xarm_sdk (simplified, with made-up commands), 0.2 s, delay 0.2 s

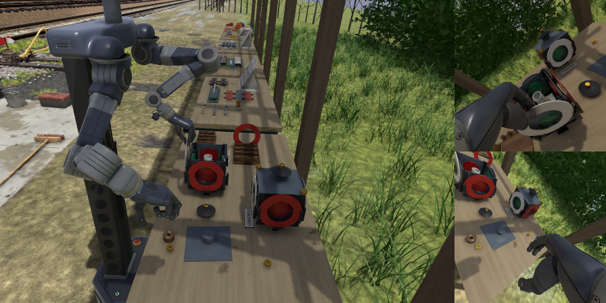R 294 -572 301, 0 0 -100, 87 50 0, 58, tips 15 10 124, 24 83 125, 6 83 125, -10 40 66, -21 39 59. L 292 2 235, 16 0 -99, -99 0 -16, 0, tips 15 -42 123, 24 -52 126, 6 -52 125, -10 -43 56, -22 -41 51. Base. Camera 468 -1160 841, 1 87 -48, 100 2 5
right.set_servo_cartesian([294.4, -572.1, 301.4, -179.9, 0.0, 119.8])
right.set_gripper_position(511)
right.move_thumb(14.7, 10.3, 124.2)
right.move_index(24.0, 83.0, 125.4)
right.move_middle(6.2, 83.1, 125.1)
right.move_ring(-10.0, 40.4, 65.8)
right.move_little(-21.3, 38.9, 59.3)
left.set_servo_cartesian([292.3, 2.3, 235.0, -171.1, 0.2, -89.8])
left.set_gripper_position(0)
left.move_thumb(15.2, -41.6, 123.3)
left.move_index(24.2, -52.0, 125.8)
left.move_middle(6.3, -52.4, 125.0)
left.move_ring(-10.3, -42.7, 55.9)
left.move_little(-21.8, -41.3, 51.0)
base.move(0.0, 0.0, 0.0)

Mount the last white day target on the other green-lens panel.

right.set_servo_cartesian([294.1, -571.9, 301.4, -179.9, 0.0, 119.8])
right.set_gripper_position(507)
right.move_thumb(14.7, 10.4, 124.3)
right.move_index(24.0, 83.1, 125.4)
right.move_ring(-10.0, 40.2, 65.5)
right.move_little(-21.0, 38.9, 59.5)
left.set_servo_cartesian([291.7, 2.1, 228.5, -171.1, 0.2, -89.8])
left.move_thumb(25.2, -91.7, 83.3)
left.move_index(14.2, -20.0, 104.8)
left.move_middle(3.1, -24.4, 104.0)
left.move_ring(-10.5, -43.0, 55.7)
left.move_little(-21.1, -40.8, 51.8)
base.move(0.0, 0.1, 0.0)
